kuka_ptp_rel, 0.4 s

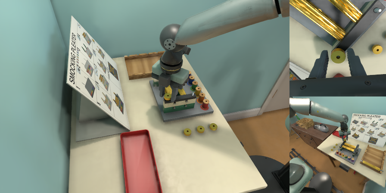R joints 5 38 -25 88 18 58 102, 572 -209 101, 0 0 -100, -69 73 0, 35. Torso joints 458. Camera 761 275 612, -15 -69 -71, -98 22 -1

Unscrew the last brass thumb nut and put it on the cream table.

PTP_REL {A1 3.84, A2 -0.97, A3 5.71, A4 -0.19, A5 -4.17, A6 -0.40, A7 -20.95}
GRIP(0.0)
